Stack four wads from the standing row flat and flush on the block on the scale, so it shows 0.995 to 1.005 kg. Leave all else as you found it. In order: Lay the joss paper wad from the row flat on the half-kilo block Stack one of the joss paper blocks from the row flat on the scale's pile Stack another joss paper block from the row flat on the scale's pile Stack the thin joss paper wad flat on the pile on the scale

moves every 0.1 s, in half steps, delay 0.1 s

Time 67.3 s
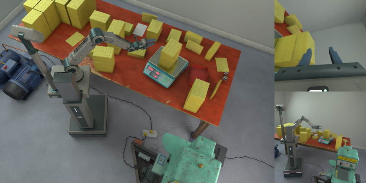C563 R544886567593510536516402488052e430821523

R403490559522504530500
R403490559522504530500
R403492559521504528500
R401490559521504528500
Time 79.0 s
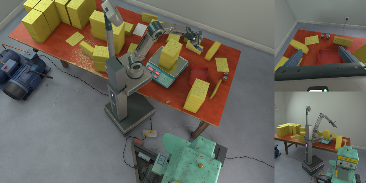C563 R652884558577564493489502401110e539802525

R512562593
R509560594502496501500
R507558595
R505558594
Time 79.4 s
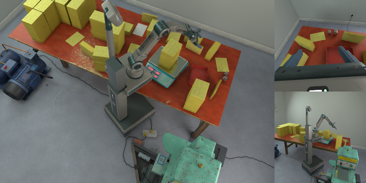C563 R655896576576565495491504401110e551809534

R500558594500498500500
R498558595500496500500
R496558594498496499500
R494558593
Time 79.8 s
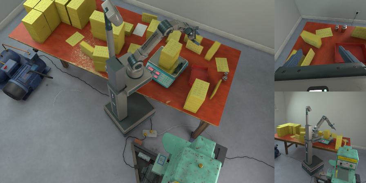C563 R655908595576565497492504400110e559819546

R490558594499496497500
R487556595500496496500
R482554595498496495500
R482554597498496495500
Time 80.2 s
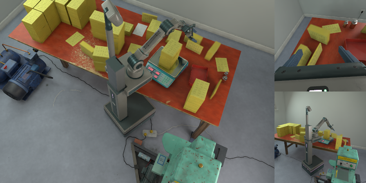C563 R653920614577564497494503400110e564830559

R478554595498494495500
R477554593498494495500
R473554593498494495500
R470554594499494493500
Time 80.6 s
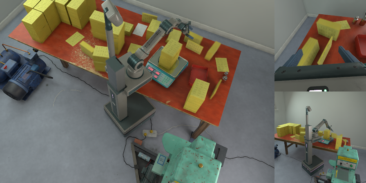C563 R649931633579561499498501400110e565844572

R469552591499494493500
R471546581501494494500
R475538568501494494500
R481526548
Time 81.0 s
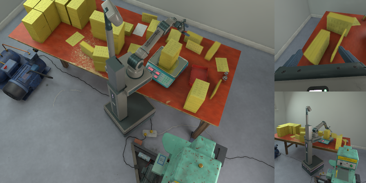C563 R643942651581558501501500400110e562859584

R487516529
R494506513501498498500
hold
hold
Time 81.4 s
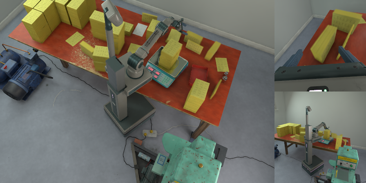C563 R640946658583556503503500400110e560866589

hold
hold
R516524503501498494500
R534550506500496489500
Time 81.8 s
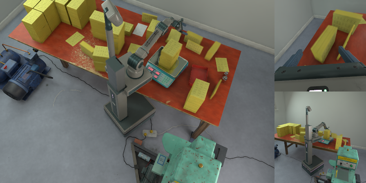C563 R641946658583556503504500400110e560866589

R548576506500496491500
R550576505
R545570502
R536558503
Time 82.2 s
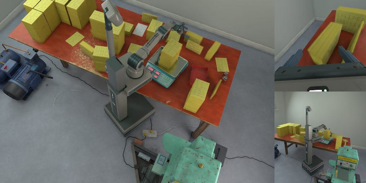C563 R650960659586552505506500400110e562881591

R525540502
R515524500
hold
R503504499
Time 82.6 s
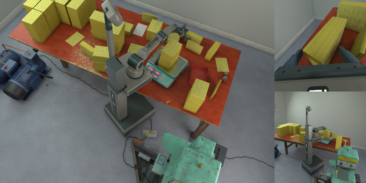C563 R654967660586552505506500400110e562896590

hold
R500500500500500500474
R500500500
hold
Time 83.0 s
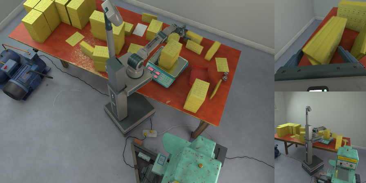C563 R654967660586552505506500400090e562896590

hold
R502500501500500500490
R500500511500500500490
R498500519500498500490
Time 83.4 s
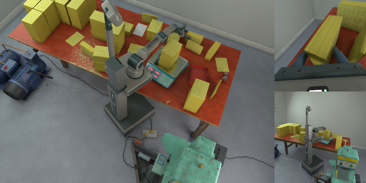C563 R655967660586552505506500400075e562897590

R497500516500498500490
R499500506500500500490
R500500500500500500490
R502500501502500501490
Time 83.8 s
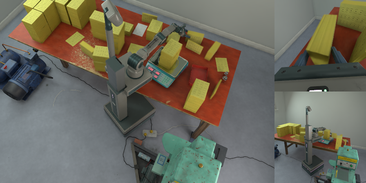C563 R654967662586552504506499400065e560902591

R502500501502500501490
R502500501501500498490
R500500500500498500490
R500500500500498500490
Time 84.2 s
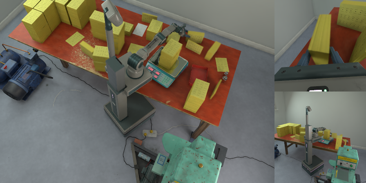C563 R654967662586551505506500400055e560902591

R500500500502500501490
R500500500500500500490
R500502500500500500490
R500500500500500500490
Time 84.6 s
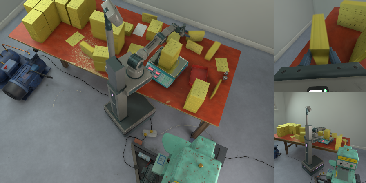C563 R654967662586551505506499400046e561901591

R500500500502500501490
R500500500502500501490
hold
R502496501
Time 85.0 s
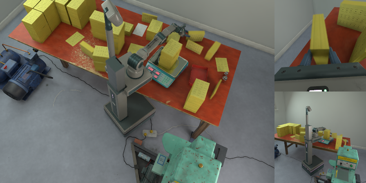C563 R654967662586551505506500400046e561901591

R501474498
R500442496502496501500
R495406487504492502500
R488390477505488504500
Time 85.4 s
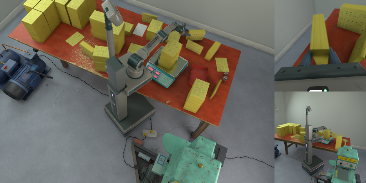C563 R654960662585552507508501400046e562893590

R484386467508484508500
R480390461511482509500
R476396450514478513500
R471402446515476515500
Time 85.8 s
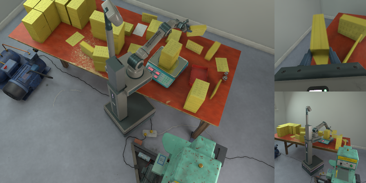C563 R650938655580556520519508402046e566860581

R468406438515474520500
R463412434516474522500
R461416429520474524500
R460422428522476525500
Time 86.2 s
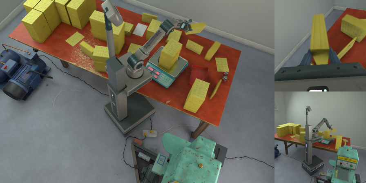C563 R643920643566564541534523409046e565834562

R460428428521478527500
R460434428521480527500
R460434428523482527500e441440455
R461438424525484528500e457452444
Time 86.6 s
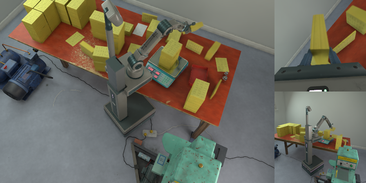C563 R635907628546567559541543419046e557817545

R461440424527486529500e470462434
R462444422527488529500
R460446421529490528500
R460448421529492528500
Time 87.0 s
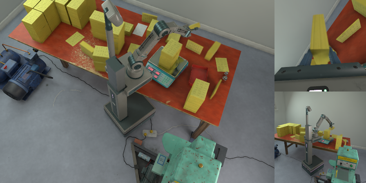C563 R627895612526563574536564432046e550808533

R461450420532494527500
R461452415533494525500
R460452413535496524500
R459454408535498524500
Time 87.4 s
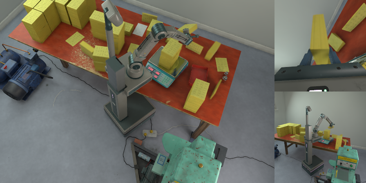C563 R618886596512549586525583450046e544804522

R458456405536498522500
R458458401535498520500
R458462396537500516500
R457466394535500515500
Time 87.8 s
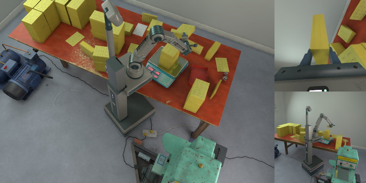C563 R609877576506529596511595471046e540802515

R456474391532502512500
R456482391528500510500
R456496391525500509500
R460510393521502507500
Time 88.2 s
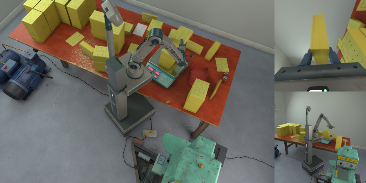C563 R600872555505509599502600491046e538801508

R468530409514502504500
R475542432508500501500
R486544461
R495538482e530520472
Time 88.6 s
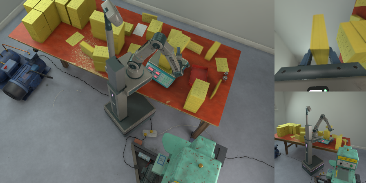C563 R593878538506501600499600499046e542804500

R500522496
R501508498
hold
hold
R479512508503502499500
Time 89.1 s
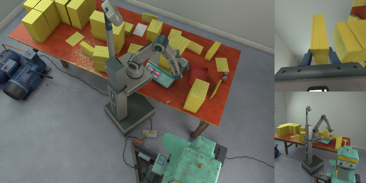C563 R593882537506501600500600499046e546807497

R456526516503502497500
R438542523
R438550523
R451554518
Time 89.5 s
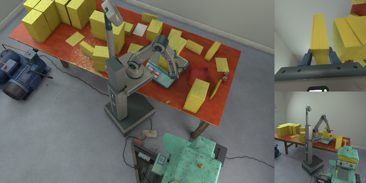C563 R586887540507499600501600500046e546807496

R468548512
R485536504
R495522502500500500524
R500510500
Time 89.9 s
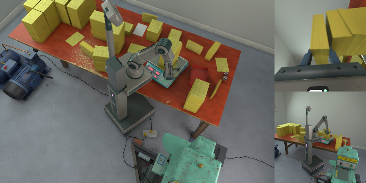C563 R578896543507499600501600501046e553811493

R500504500
hold
hold
hold
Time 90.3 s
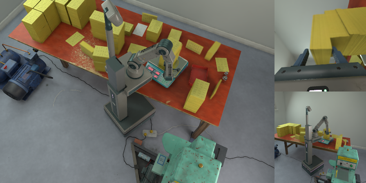C563 R578898543507499600501600501070e554812493

hold
hold
R499500497
R491500485
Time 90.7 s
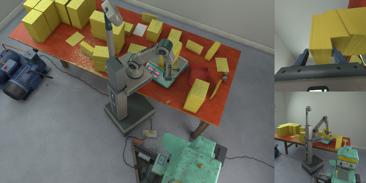C563 R578898543507499600501600501070e554812493

R480500471
R476500465
R476500470500498500500
R474492491500492500500
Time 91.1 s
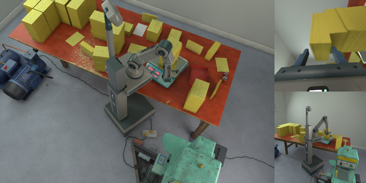C563 R575898538507499600501600501070e553812491

R469484511500488500500
R466476522500486500500
R469478521500486500500
R480486515500490500500
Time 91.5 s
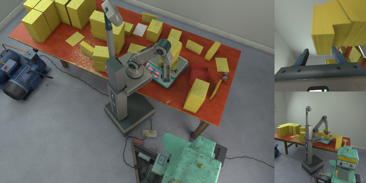C563 R569895538501499600501600501070e550810492

R495494511
R513498521
R523498532
R525500537
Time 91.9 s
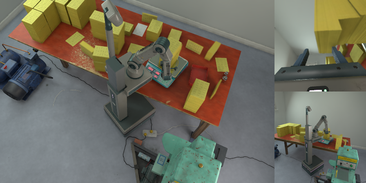C563 R568893542496499600501600501070e548808494

R521500531
R516500522
R512500516
R509500510
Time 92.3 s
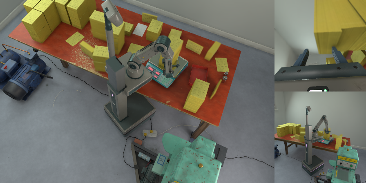C563 R572893548496499600501600501070e550809497

R504498502
R496488485
R494474469
R510450456
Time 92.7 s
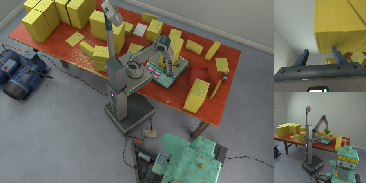C563 R573892548496499600501600501070e550808498

R533430455
R554422462
R560426472
R556438481
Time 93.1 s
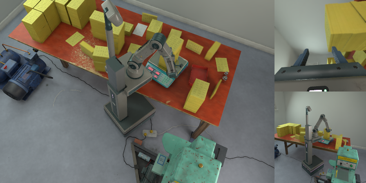C563 R578880540496500600501600500070e540803499

R544454489
R524476495
R510492498
hold
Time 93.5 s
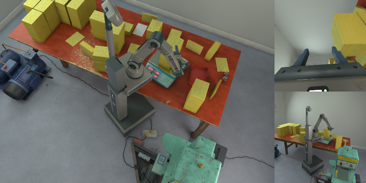C563 R587871537496500600501600500070e538802501

R500500500
hold
hold
R517512496493498495487
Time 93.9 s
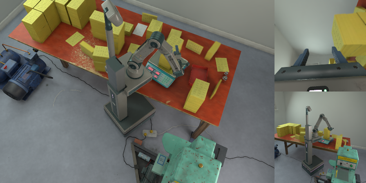C563 R587871537496500600501600500070e538802501

R534524491485494489500
R553538484475492482500
R561544481469490480500
R566548479467490477500
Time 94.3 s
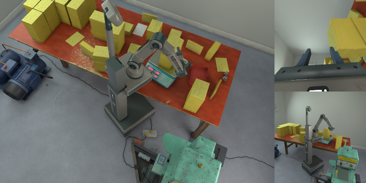C563 R593875535493509599507599491057e542804500

R570550480467490477500
R571550478467490477500e536520494
R569548478468490479500
R570546476468492477500
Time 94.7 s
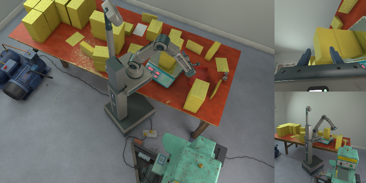C563 R607885531489533594524592471057e550808499

R571548478467492477500
R571548478467490477500
R570548476467490477500
R572548475467490477500
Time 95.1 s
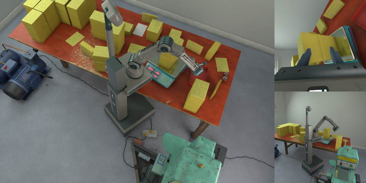C563 R621895526489555583541579454057e557813500

R572546475467490477500
R571546477467490477500
R572546475467492477500
R572546475467492477500
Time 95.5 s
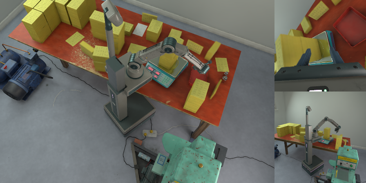C563 R636905521494573568556559442057e565818502

R572544475467490477500
R572544475467490477500
R575544474467490477500
R573544473467492477500
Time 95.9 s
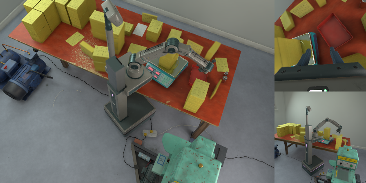C563 R650914516502587549568535435057e571824506

R575544474467490477500
R573542473467490477500
R575542474467490477500
R575542474467490475500
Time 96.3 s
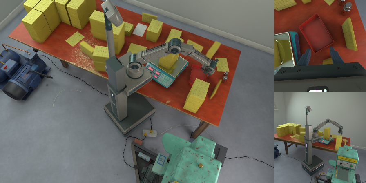C563 R665923510514595529576508436057e578831511

R575540474467490475500
R573540473467492477500
R572538475468492477500
R567536477470492478500
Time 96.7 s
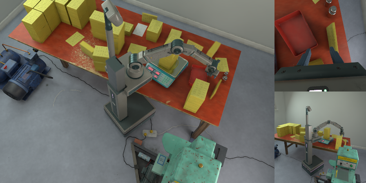C563 R680931505528596509580482443057e584839516

R557528479475492482500
R540522485481494488500
R526514490487496490500
R513508495
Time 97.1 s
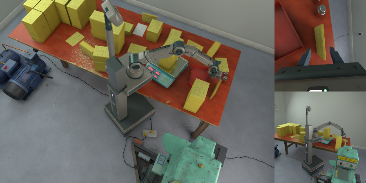C563 R692937501539592495580463452057e589848520

hold
hold
hold
R508530492
R517560486498502499500
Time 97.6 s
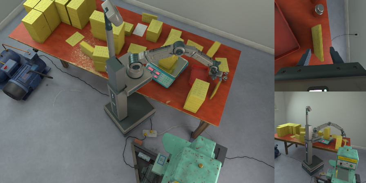C563 R694938500542591492579460454057e590849521

R527588477
R532588477
R529580478
R525566483
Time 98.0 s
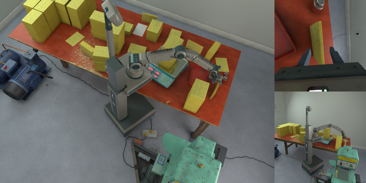C563 R698953497541591491579459454057e595863518

R516544488
R508528492501500498480
R500514500
R494514504500500500473
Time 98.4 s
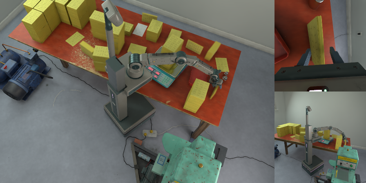C563 R702963494542590491579459454053e598875515

R490512507
R489512506
hold
R497502503
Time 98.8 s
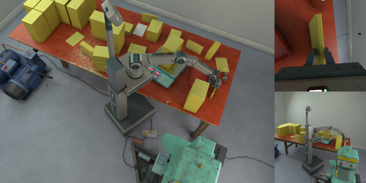C563 R700966495542590491579459454026e597874516

hold
R500500500500500500493
R500500500
hold
